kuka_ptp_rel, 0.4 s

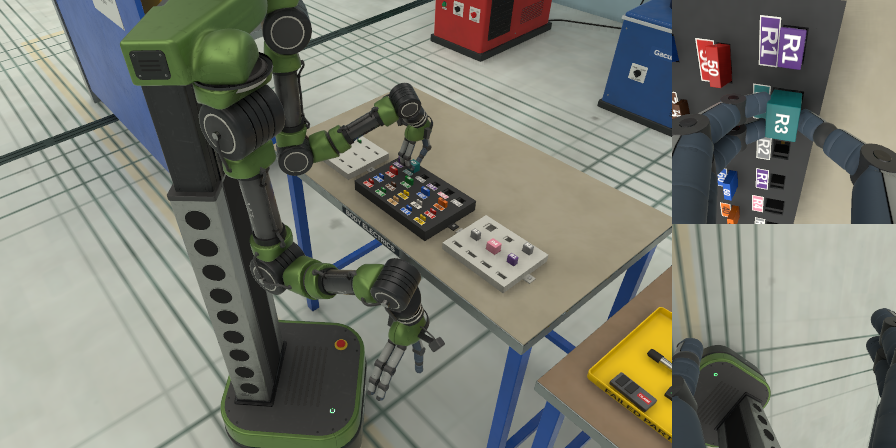R joints 31 -2 122 14 -109 98, 378 -446 77, -14 -44 -89, -57 -70 43, 126, tips 0 -75 146, 12 74 147, -12 74 147. L joints 15 -9 126 -15 -88 -154, 399 326 61, -9 -9 -99, 71 69 -13, 17, tips 0 16 143, 12 -17 146, -12 -17 146. Torso joints 686. Base. Camera 394 -1098 1080, -13 74 -66, 99 11 -7

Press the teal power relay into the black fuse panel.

R: PTP_REL {A1 -0.11, A2 0.12, A3 0.00, A4 -0.05, A5 -0.13, A6 0.12}
L: PTP_REL {A1 -0.03, A2 -0.46, A3 -0.87, A4 -0.04, A5 1.24, A6 0.37}
L: GRIP(1.9)
L: SET_thumb({thumb_x 0.0, thumb_y -2.0, thumb_z -3.1})
L: SET_index({index_x 0.0, index_y -1.8, index_z 1.7})
L: SET_middle({middle_x 0.0, middle_y -1.8, middle_z 2.6})
SET_torso({t1 -0.9})
